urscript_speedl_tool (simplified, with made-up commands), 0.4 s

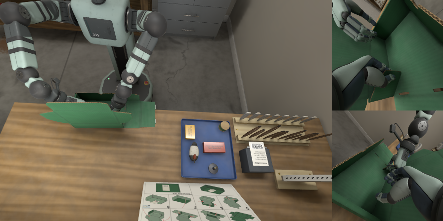R -344 768 337, 0 100 -3, 100 0 -8, 40, tips 13 13 104, 18 65 105, 3 65 105, -10 66 102. L -208 826 321, 12 98 -15, 88 -4 47, 0, tips 15 -33 103, 18 -43 106, 2 -39 103, -9 -37 100. Base. Camera 1687, 7 91 41, 100 -7 0

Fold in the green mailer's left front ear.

right: speedl(in_tool([0.011, 0.040, 0.146, 0.01, 0.09, 0.07]), a=5)
right: rq_move(129)
right: set_thumb([0.000, 0.000, 0.000])
right: set_index([0.000, 0.000, 0.000])
right: set_middle([0.000, 0.000, 0.000])
right: set_ring([0.000, 0.000, 0.000])
left: speedl(in_tool([0.000, 0.001, 0.000, 0.00, 0.00, 0.00]), a=5)
left: rq_move(255)
left: set_thumb([0.000, 0.000, 0.000])
left: set_index([0.000, 0.000, 0.000])
left: set_middle([0.000, 0.000, 0.000])
left: set_ring([0.000, 0.000, 0.000])
set_base([0.000, 0.000, 0.000])
